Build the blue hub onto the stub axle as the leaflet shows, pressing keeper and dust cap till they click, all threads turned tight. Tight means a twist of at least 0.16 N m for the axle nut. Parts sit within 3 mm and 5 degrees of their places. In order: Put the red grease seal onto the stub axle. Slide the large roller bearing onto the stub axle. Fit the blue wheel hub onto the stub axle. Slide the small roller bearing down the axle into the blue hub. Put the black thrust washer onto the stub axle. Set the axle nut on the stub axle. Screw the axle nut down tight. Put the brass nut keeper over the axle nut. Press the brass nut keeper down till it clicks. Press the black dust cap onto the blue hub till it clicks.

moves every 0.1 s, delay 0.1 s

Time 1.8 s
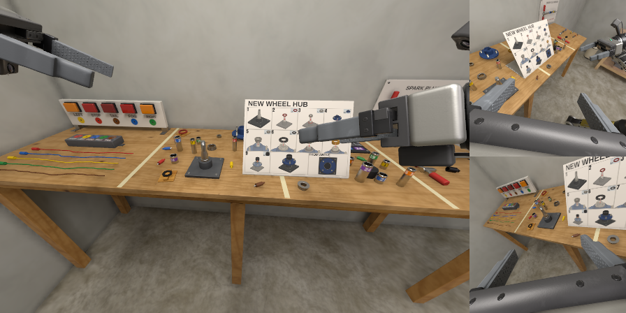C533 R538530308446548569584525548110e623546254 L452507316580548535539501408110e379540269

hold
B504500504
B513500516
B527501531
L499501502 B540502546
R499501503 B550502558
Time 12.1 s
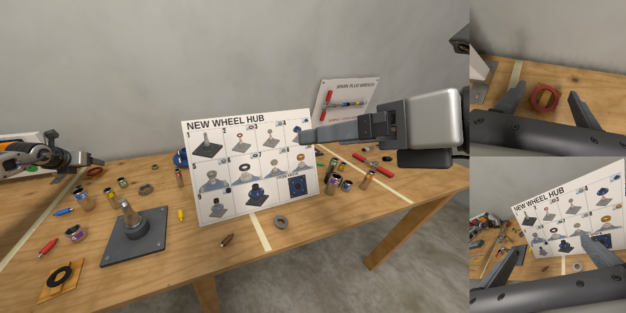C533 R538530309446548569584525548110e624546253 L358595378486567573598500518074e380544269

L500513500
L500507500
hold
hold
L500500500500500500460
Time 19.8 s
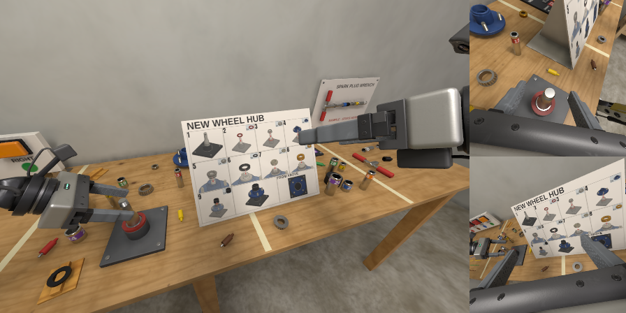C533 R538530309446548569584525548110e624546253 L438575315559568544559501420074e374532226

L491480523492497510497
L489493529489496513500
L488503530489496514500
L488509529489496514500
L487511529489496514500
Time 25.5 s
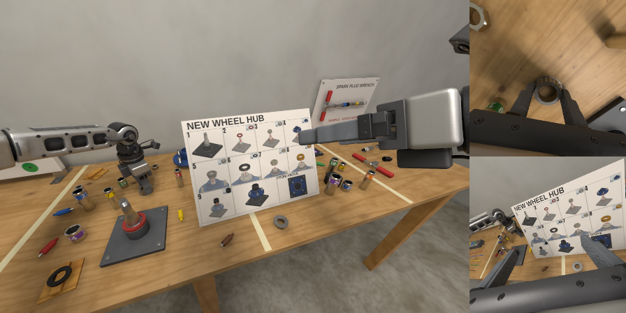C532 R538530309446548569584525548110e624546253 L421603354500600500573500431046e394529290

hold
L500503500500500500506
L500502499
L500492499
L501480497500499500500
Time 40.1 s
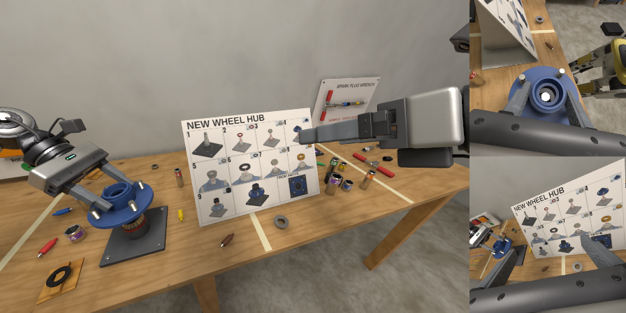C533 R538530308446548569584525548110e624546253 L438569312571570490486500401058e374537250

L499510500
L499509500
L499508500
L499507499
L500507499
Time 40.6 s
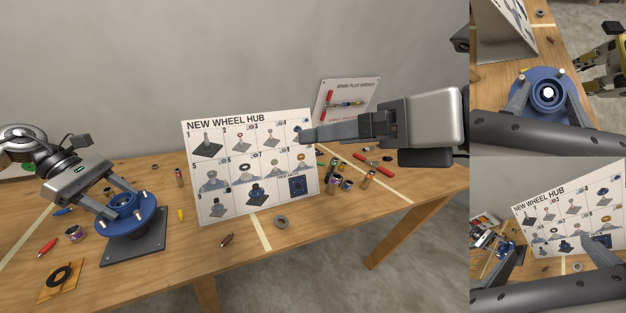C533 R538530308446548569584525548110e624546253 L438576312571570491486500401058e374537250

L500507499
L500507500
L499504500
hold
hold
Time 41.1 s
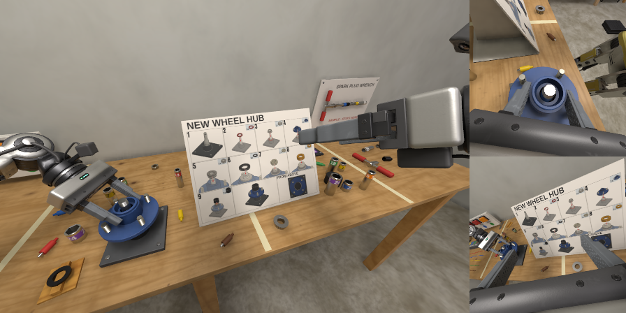C532 R538530309446548569584525548110e624546254 L438580312571570491486501401058e373538250

hold
L498498500
L498496500
L499492500
L500488499
hold
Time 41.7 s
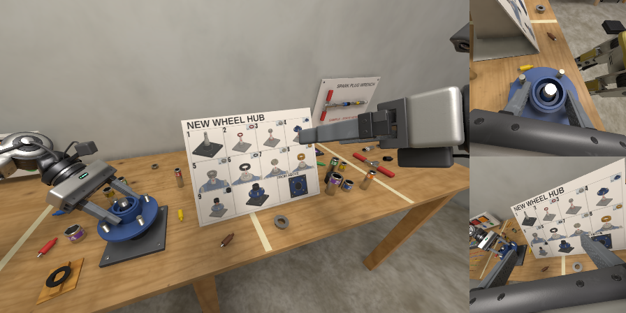C533 R538530308446548569584525548110e624546253 L438580312571570490486500401057e374538250

hold
hold
L499496500
L499496501
L499499501
L500501500
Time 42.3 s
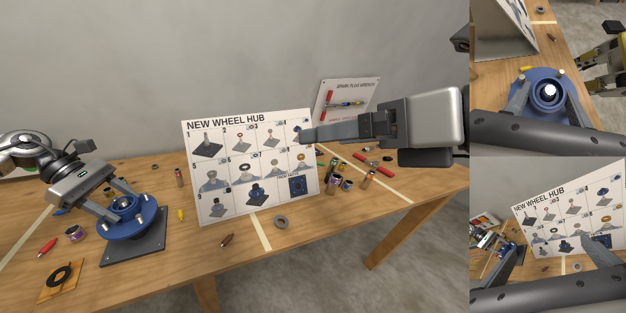C533 R538530308446548569584525548110e624546253 L438579312571570490486500401057e374537250

L500502499
L500501499
hold
L499497500
hold
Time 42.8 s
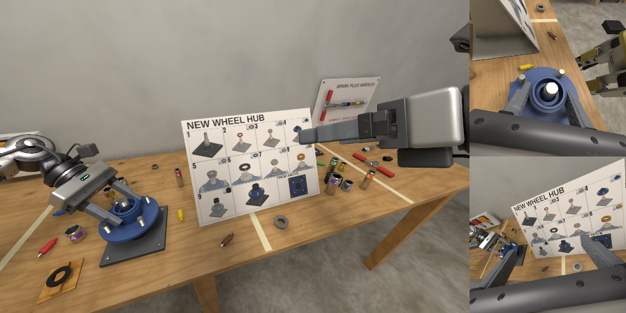C533 R538530308446548569584525548110e624546253 L438581312571570490486500401057e374538250

hold
L501500499501500501523
hold
hold
hold
L499502500
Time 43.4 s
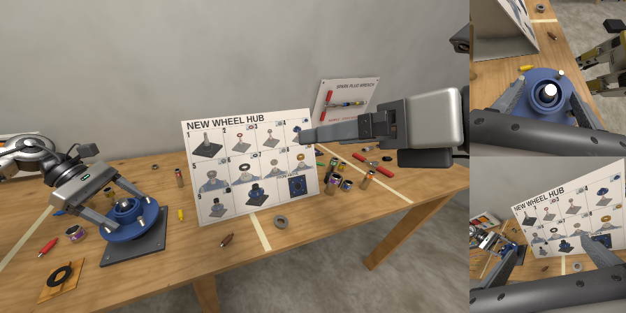C533 R538530309446548569584525548110e624546253 L438581313571570491486501401080e373538250

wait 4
L499501500
hold
hold
L497489501
L499476501500500500500
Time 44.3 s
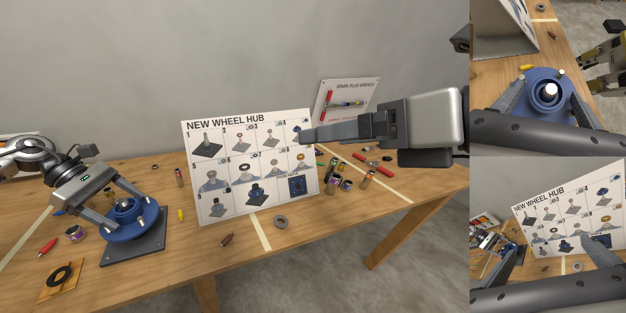C533 R538530309446548569584525548110e624546253 L438581313571570491486501401080e373538250

L515471502500498500500
L533476502500496500500
L546484503500494499500
L551492503500493499500
L554498504499493499500
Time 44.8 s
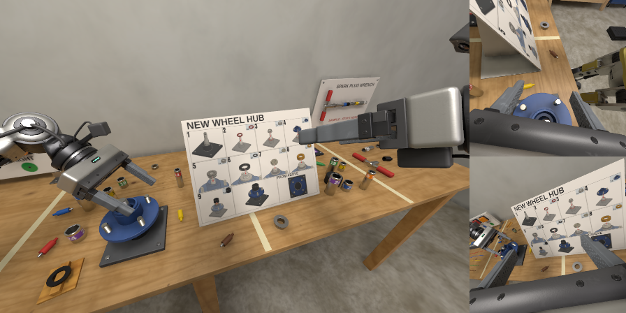C533 R538530309446548569584525548110e624546253 L452570314571570496493501400080e374536254

L555501504500493499482
L555503504500493499500e514491534
L555504503500493499500e517488537
L553506504500493499500
L552509504500493499500
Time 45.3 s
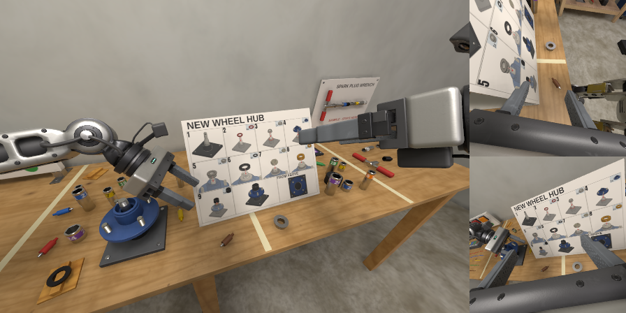C533 R538530309446548569584525548110e624546253 L484571316572569505507500400062e383531275

L550510504500493499500
L549510503500494500500
L546511503500494500500
L544512504501494499500
L542512504501494499500e540493530
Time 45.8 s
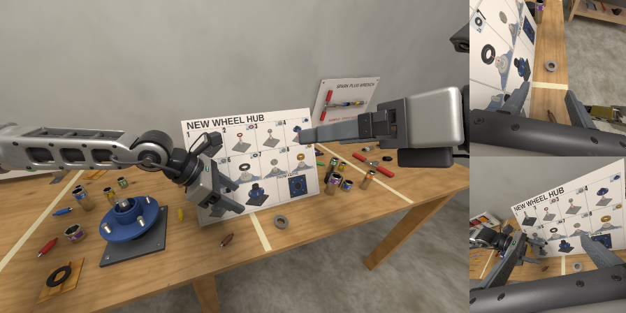C533 R538530309446548569584525548110e624546253 L507576317572569512517500401062e396527292

L541512504500494500500e539495527
L539512503500494500500
L536512503500495499500
L531509503500496499500
L524507502500496499500
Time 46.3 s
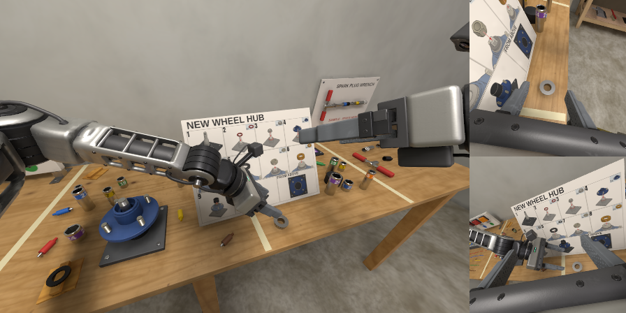C533 R538530309446548569584525548110e624546254 L529582319571568519527499404062e420528307

L514504501
hold
hold
hold
L503509501
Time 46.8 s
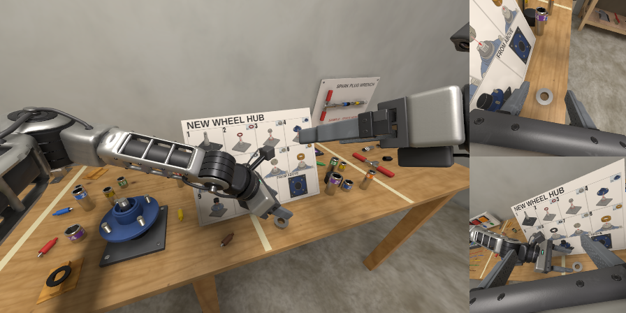C533 R538530309446548569584525548110e624546254 L533583319571568521529499404062e423530308

L506518501e508509503
Re500501500 L507524501500500501500
L507523501501500501500
L506521500
L503520501
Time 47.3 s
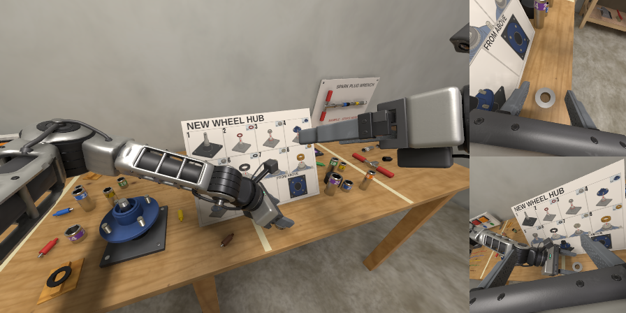C533 R538530309446548569584525548110e624546254 L536594320570568521529500404062e427535310

L502515501
L500512500
L500507499
hold
hold
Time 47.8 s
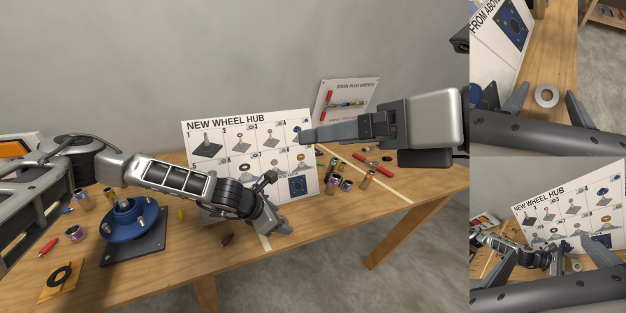C533 R538530309446548569584525548110e624546254 L536600320570568521529500404062e429542310

L500500500500500500460
L500500500500501500460
L500500500500501500460
L500500501500500500490
L500500501500499500490
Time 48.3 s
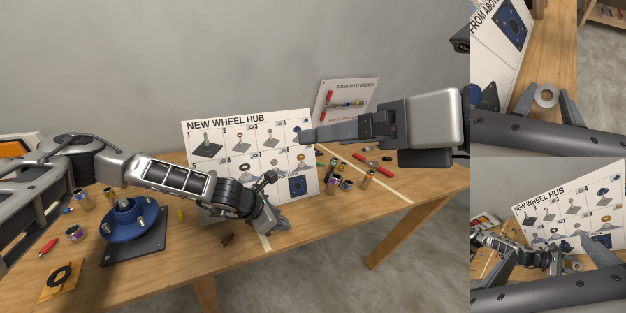C533 R538530309446548569584525548110e624546254 L536600320570568521528500404041e429542310

L500500500500500500490
hold
hold
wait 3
L495488500
L488477500500499500500
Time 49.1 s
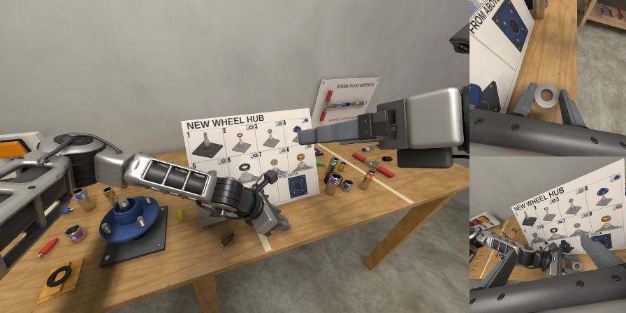C533 R538530309446548569584525548110e624546254 L536600320570568521528500404041e428541310

L475471498500498500500
L463472497500498500500e464475486
L455473497500498500500
L452475496500498500500
L451476496500498500500
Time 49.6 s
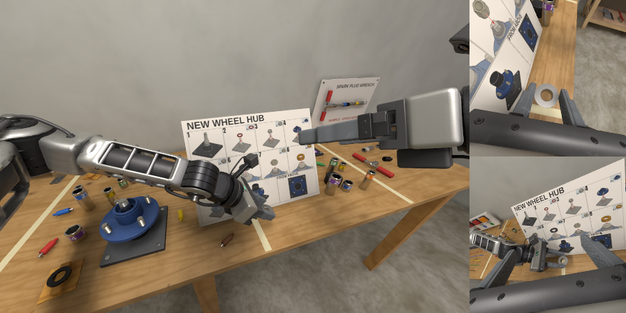C533 R538530309446548569584525548110e624546253 L519585319570568524531501405041e408530301

L450477497499497500500e454485462
L450476497499497500500e457488457
L451476497500498500500
L450476497500498500500
L449477496500497500500
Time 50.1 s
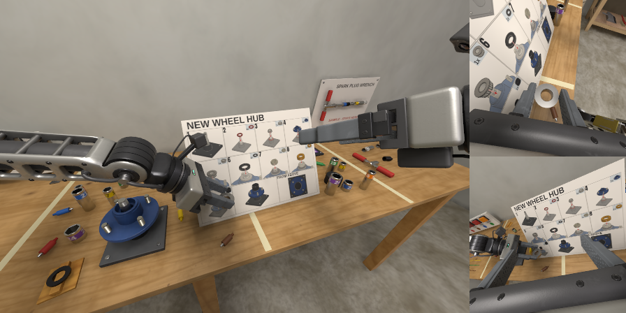C533 R538530309446548569584525548110e624546254 L495573317569568526536500407041e389525283

L449479496
L449481496500498500500
L448485497499497500500
L448488497
L449493497500498501500
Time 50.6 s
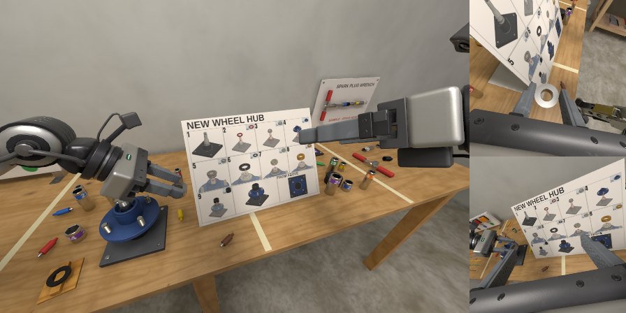C533 R538530309446548569584525548110e624546254 L468563315568567530540500408041e374535255

L451497497500497501500e497522462
L454502498500497500500e500523467
L458507498500498500500
L465509498
L474509498499499500500
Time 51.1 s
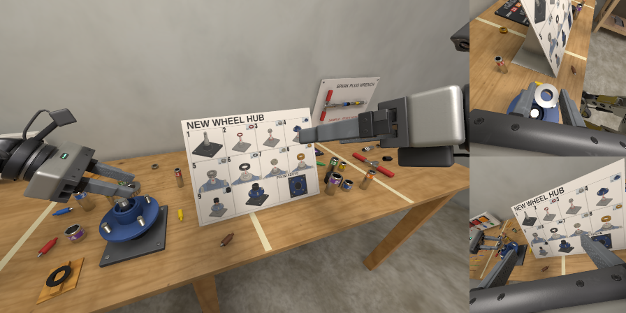C533 R538530309446548569584525548110e624546254 L443562314566567533544500410041e373546235

L486506499
L495502500500499500500
hold
hold
hold
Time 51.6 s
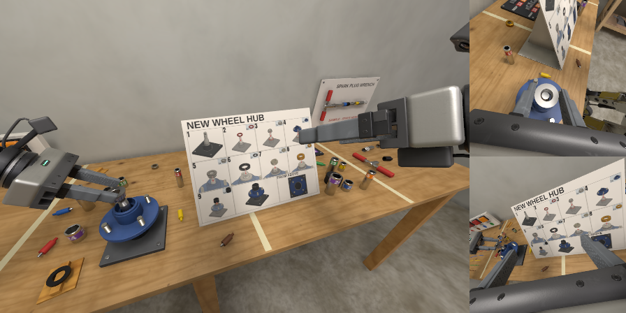C533 R538530309446548569584525548110e624546254 L436564313566568533545500411041e374548231

hold
L501500501
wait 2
L500499500
hold
L500500500
L502503500
L504507500500500501500
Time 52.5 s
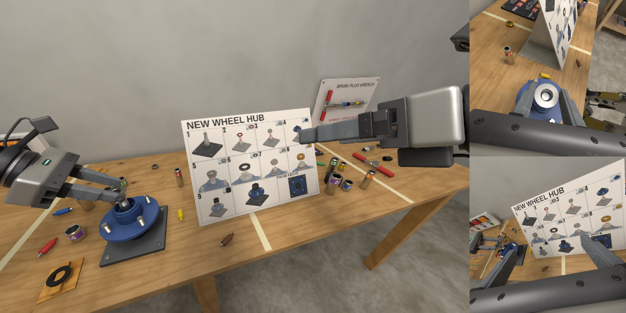C533 R538530309446548569584525548110e624546254 L437564313566568533545500411041e374548231

L503511500
L501513500
L499514500
L499513500
L500512500
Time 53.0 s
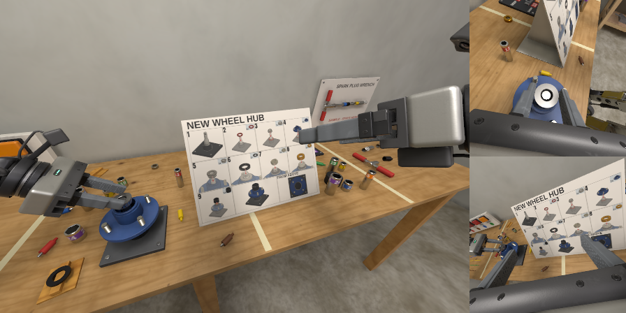C533 R538530309446548569584525548110e624546254 L437571313565568533545500411041e374548230

L500510500
L500506500
hold
hold
hold
L500500500500500500521
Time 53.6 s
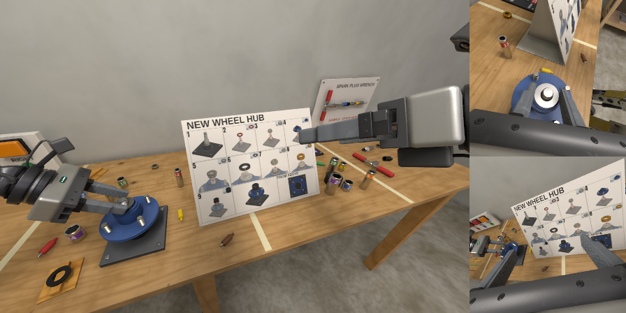C533 R538530309446548569584525548110e624546254 L437574313565568533545500411041e374548229

hold
hold
hold
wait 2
L495493495
L489487490e503509489
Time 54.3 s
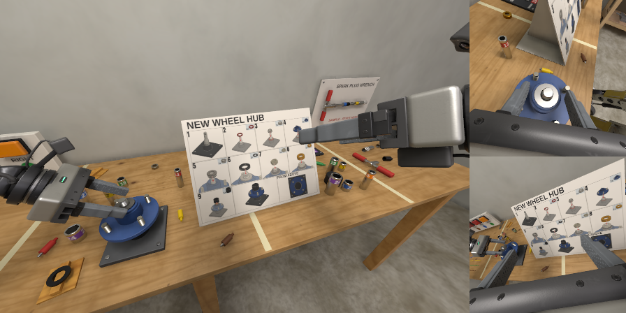C533 R538530309446548569584525548110e624546254 L437574313565568533545500411062e374548229

L479492481500500501500e507516478
L471503474
L468510470
L469513471499500501500
L470513473
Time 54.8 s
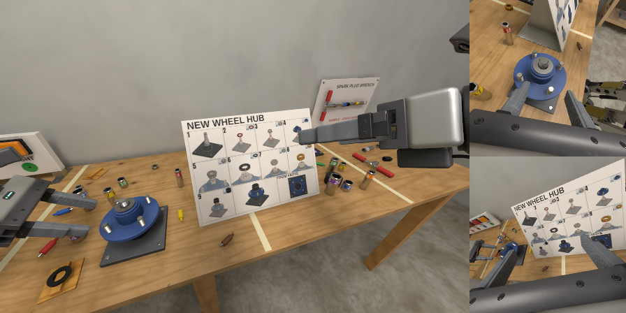C533 R538530309446548569584525548110e624546254 L424574301564569534545501411062e378555216

L471513474499501501496e514510475
L472512474499501501500e514509478
L474511476e513506481
L478510480499500501500e510503484
L483508485e507502489
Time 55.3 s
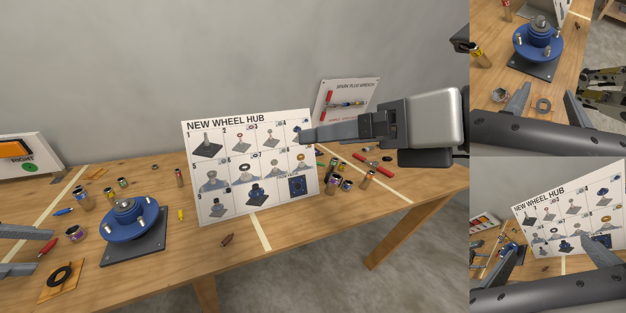C533 R538530309446548569584525548110e624546254 L409580288564570532545500411058e386560202

L490504491
hold
hold
hold
L502507502500504500500
L504514503500508500500
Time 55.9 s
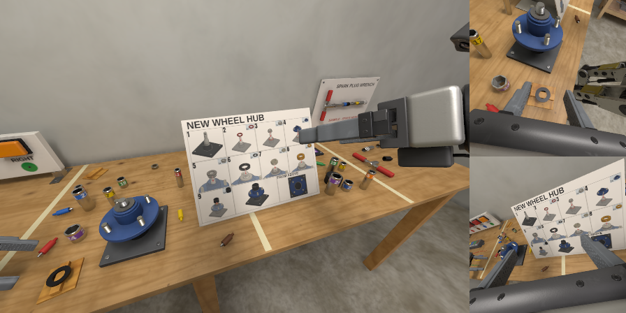C533 R538530309446548569584525548110e624546254 L406582284563571532545500411058e388560199

L506520504500512501500
L508524504500514501500
L506525504499513500500e491500517
L504523503499510500500e494503514
L502519502
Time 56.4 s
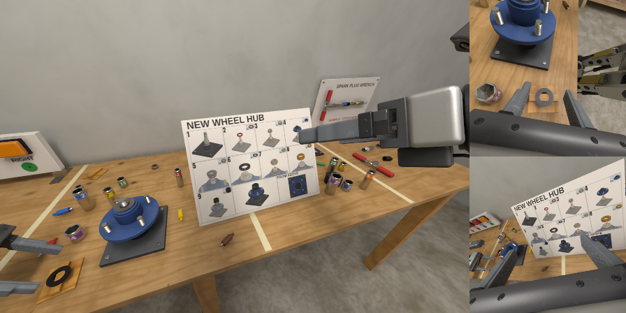C533 R538530309446548569584525548110e624546254 L409592286568571518526500403058e384560206

L501515500500502500500
L500509500
L500503500
hold
L500500500500500501460
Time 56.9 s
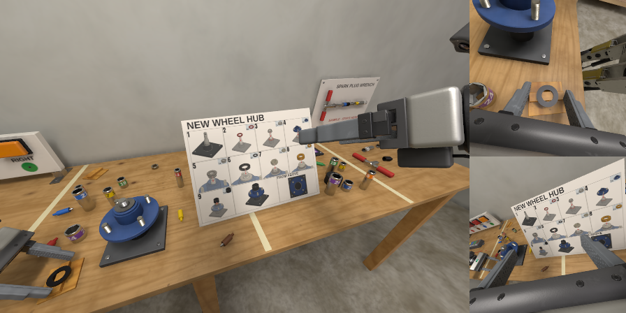C533 R538530309446548569584525548110e624546254 L409599287569571514520499402058e383560208

L500500500500500501460
L500500500500500500460
L500500500500500500490
L500500500500500500490
L500500500500500500490
hold
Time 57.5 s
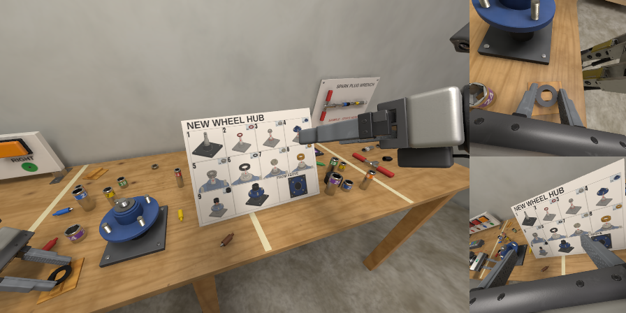C533 R538530309446548569584525548110e624546254 L409599287569571514520500402035e383560208

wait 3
L502487502500499500500
L506474506500498500500
L513464512500497500500e495497508
L519460518500495500500e493497514
L523458523500494500500e490493519
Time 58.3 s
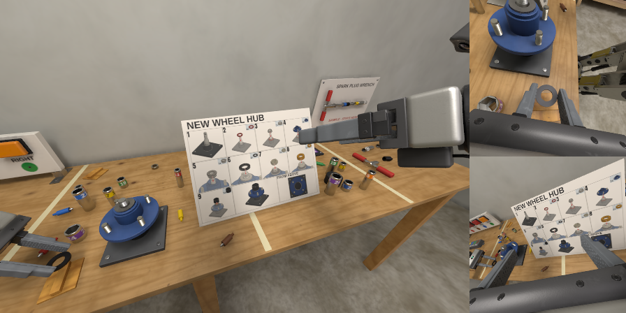C533 R538530309446548569584525548110e624546254 L413587290568572517524500403035e382559209

L525459525501493499500e489490523
L527460527501492499500e489489527
L529463528500492499500e489488532
L531473530500492500500e489483532
L531486531501491500500e491481529
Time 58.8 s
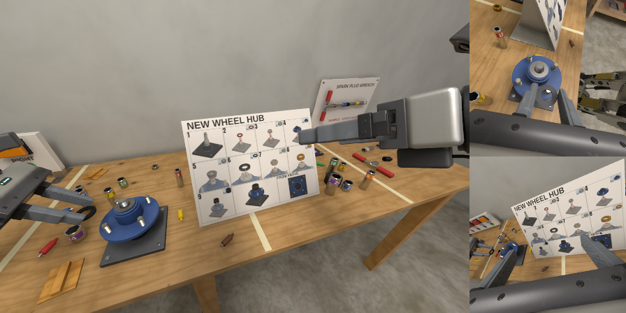C533 R538530309446548569584525548110e624546254 L427567304565571525537500407035e376554223

L525500525501493499500e495486522
L516509516500495499500e498494513
L507509508e499498504
hold
hold
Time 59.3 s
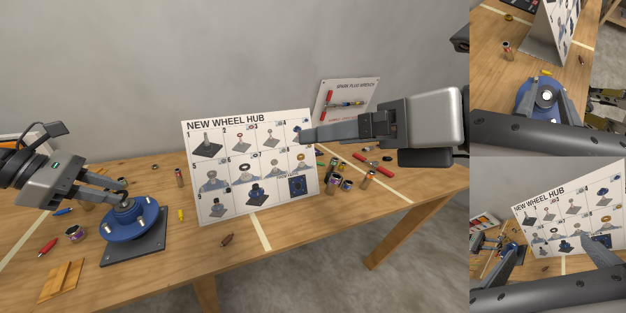C533 R538530309446548569584525548110e624546254 L437568314563571532545500411035e373548233

hold
hold
L501503500
L502507500
L502510500
L501511500
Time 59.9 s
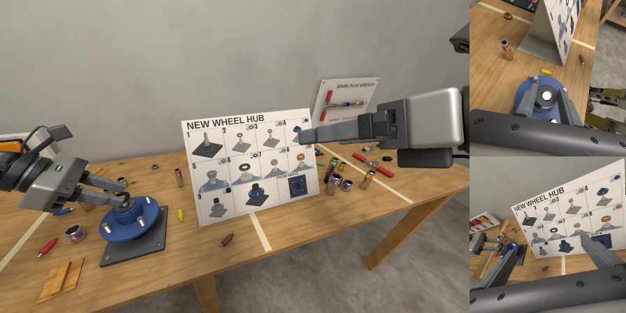C533 R538530309446548569584525548110e624546254 L437570314563571532545500411035e373547233

L500512499
L500510499
L500506500
hold
L500501500499500501500
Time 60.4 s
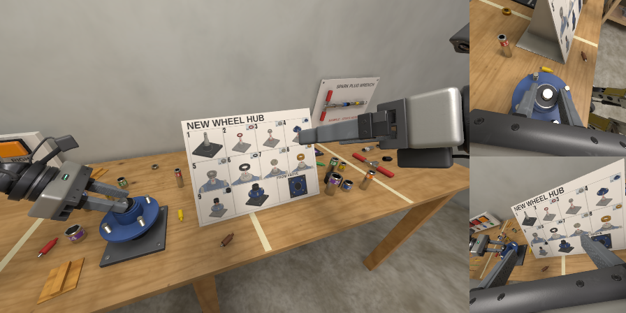C533 R538530309446548569584525548110e624546254 L438574314563571532545500411035e374548231

hold
hold
L500501500500500500523
hold
hold
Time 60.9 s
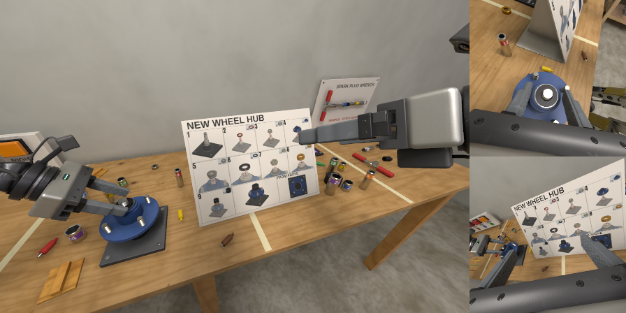C533 R538530309446548569584525548110e624546254 L438574314562572531545500411058e374547232

hold
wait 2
L500487500
L499476504500499500500
L494474518500496500500
L489480534500492499490
